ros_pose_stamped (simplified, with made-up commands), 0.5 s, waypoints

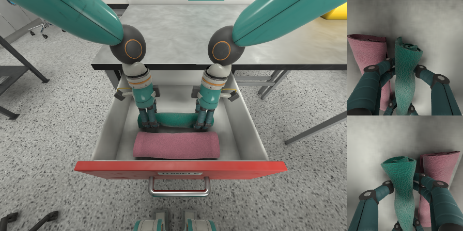R 399 -86 669, -16 9 -98, -99 0 16, 22, tips 0 -22 145, 12 17 146, -12 18 147. L 402 68 670, -17 -11 -98, 99 0 -17, 18, tips 0 19 145, 12 -16 147, -12 -16 147. Base. Head 0 56. Camera 179 0 1027, 56 0 -83, 0 -100 0
right_pose: {position: {x: 0.3991, y: -0.0858, z: 0.6689}, orientation: {x: 0.702, y: -0.706, z: -0.091, w: 0.024}}
right_gripper: {position: 0.0224}
right_thumb: {thumb_x: 0.0000, thumb_y: -0.0218, thumb_z: 0.1453}
right_index: {index_x: 0.0115, index_y: 0.0173, index_z: 0.1463}
right_middle: {middle_x: -0.0115, middle_y: 0.0182, middle_z: 0.1469}
left_pose: {position: {x: 0.4016, y: 0.0683, z: 0.6702}, orientation: {x: -0.700, y: -0.706, z: 0.099, w: 0.020}}
left_gripper: {position: 0.0182}
left_thumb: {thumb_x: 0.0000, thumb_y: 0.0192, thumb_z: 0.1454}
left_index: {index_x: 0.0115, index_y: -0.0158, index_z: 0.1471}
left_middle: {middle_x: -0.0115, middle_y: -0.0163, middle_z: 0.1470}
base: {forward: 0.0000, left: 0.0000, turn_left: 0.000}
head: {pan: 0.001, tilt: 0.978}

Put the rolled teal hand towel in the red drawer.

right_pose: {position: {x: 0.3706, y: -0.0854, z: 0.6655}, orientation: {x: 0.699, y: -0.704, z: -0.119, w: 0.047}}
right_gripper: {position: 0.0207}
right_thumb: {thumb_x: 0.0000, thumb_y: -0.0208, thumb_z: 0.1448}
right_index: {index_x: 0.0115, index_y: 0.0159, index_z: 0.1456}
right_middle: {middle_x: -0.0115, middle_y: 0.0174, middle_z: 0.1467}
left_pose: {position: {x: 0.3735, y: 0.0683, z: 0.6667}, orientation: {x: -0.696, y: -0.705, z: 0.127, w: 0.046}}
left_gripper: {position: 0.0164}
left_thumb: {thumb_x: 0.0000, thumb_y: 0.0182, thumb_z: 0.1451}
left_index: {index_x: 0.0115, index_y: -0.0146, index_z: 0.1468}
left_middle: {middle_x: -0.0115, middle_y: -0.0151, middle_z: 0.1467}
base: {forward: 0.0000, left: -0.0001, turn_left: 0.000}
head: {pan: 0.002, tilt: 0.977}
